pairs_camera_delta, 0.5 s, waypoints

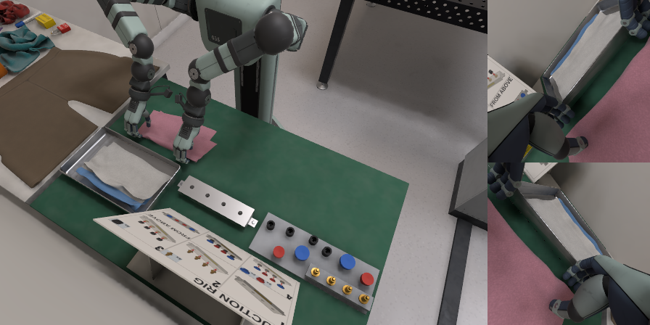R -342 -113 984, 2 51 86, -50 75 -44, 35, tips 12 16 104, 18 64 105, 3 63 105, -10 63 102. L -187 -33 932, 1 52 85, 50 -74 45, 34, tips 12 -16 104, 18 -63 105, 3 -63 105, -11 -63 102. Base. Camera 802, -1 -52 -85

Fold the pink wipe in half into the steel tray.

R: position x=-1 y=+2 z=-3 grip=+1 thumb thumb_x=+0 thumb_y=-1 thumb_z=+0 index index_x=+0 index_y=+0 index_z=+0 middle middle_x=+0 middle_y=+0 middle_z=+0 ring ring_x=+0 ring_y=+0 ring_z=+0 | L: position x=-1 y=+2 z=-2 grip=+2 thumb thumb_x=+0 thumb_y=+1 thumb_z=+0 index index_x=+0 index_y=-1 index_z=+1 middle middle_x=+0 middle_y=-1 middle_z=+0 ring ring_x=+0 ring_y=-1 ring_z=+0
